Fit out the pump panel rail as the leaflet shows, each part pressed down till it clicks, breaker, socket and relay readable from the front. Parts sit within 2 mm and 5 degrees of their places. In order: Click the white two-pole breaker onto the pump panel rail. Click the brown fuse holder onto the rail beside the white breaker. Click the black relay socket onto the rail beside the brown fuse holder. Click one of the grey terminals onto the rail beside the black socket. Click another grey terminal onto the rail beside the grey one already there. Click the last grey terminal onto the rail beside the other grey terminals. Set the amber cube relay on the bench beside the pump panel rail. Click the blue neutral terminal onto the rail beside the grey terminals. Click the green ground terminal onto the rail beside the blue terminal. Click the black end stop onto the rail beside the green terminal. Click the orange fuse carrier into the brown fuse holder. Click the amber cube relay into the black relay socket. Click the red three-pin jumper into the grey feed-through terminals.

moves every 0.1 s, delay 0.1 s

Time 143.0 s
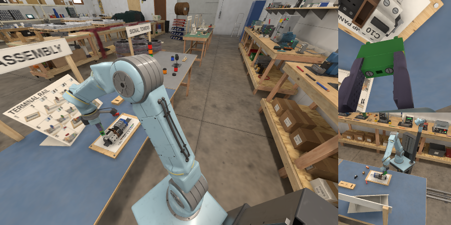C542 R414616349500600500563500423036e483535318

R522493555501474501500
R521500553500475500500
R519511547500478500500
R515525538500483500500
R511534525500488500500
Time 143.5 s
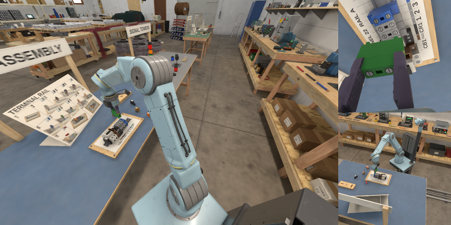C542 R425616375500600500590500456036e488539330

R506538514501493500500
R503537506501497500500
R500528502
R500518500
R500508499
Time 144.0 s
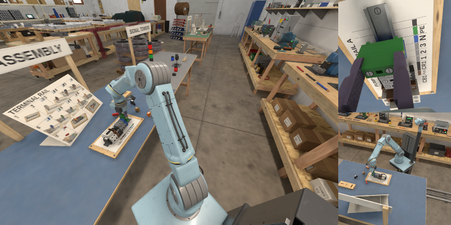C542 R428636383500600501594500467036e485546340

hold
hold
hold
R500501498
R499503496
R499505497
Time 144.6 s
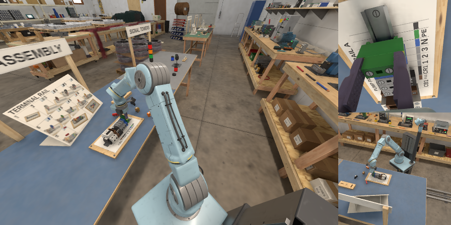C542 R428637383500600501594500467036e485546340

R500506499
R500507500
R500506500
R500506500
R500507500
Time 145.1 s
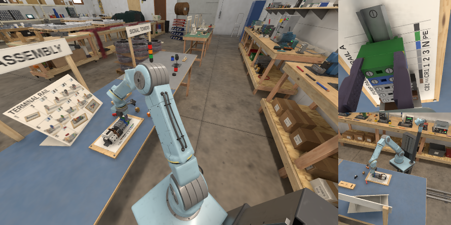C542 R428640382500600501594500467036e484547341

R500507500500500500500
R500506500
R500502500
R500498500
R500497500
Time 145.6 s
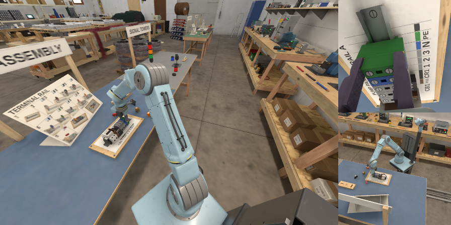C542 R428640382500600501594500467036e485547340

hold
hold
R500500500
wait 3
R500500500500500500514
R500500500500500500508
hold
hold
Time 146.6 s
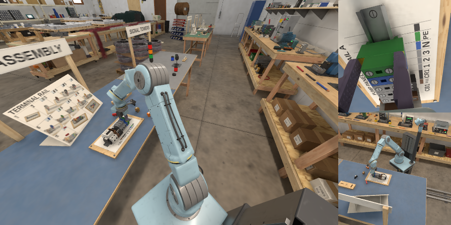C542 R428640382500600501594500467044e484547340

R500499500
R501495500
R502491499
R501489499
R500489505501500499500
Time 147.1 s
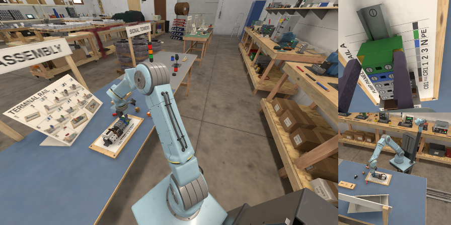C542 R428638382500600501594500467044e485546340

R499490518504502497500
R499493533507505495500
R498499546509506494500
R497502556511507493500
R497503561513508493500
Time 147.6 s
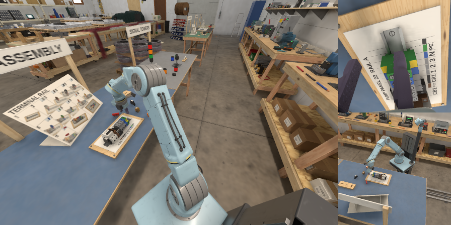C542 R428634395507599510592498461044e481550342

R497503562514508493500
R498502560514508493500
R497502556514507494500
R497503546512505495500
R499505534509504496500
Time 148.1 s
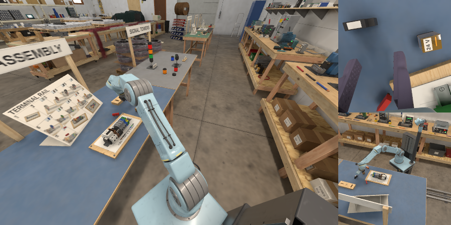C542 R426635430523591534584498446044e465573353

R499508518
R500509508
R500505503501500500500
hold
hold
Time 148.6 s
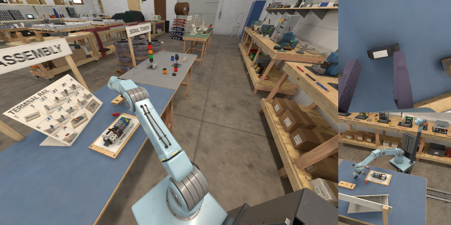C542 R425638437527588538582500443044e462579355

hold
R500504500
R499508500
R498513501
R497516501
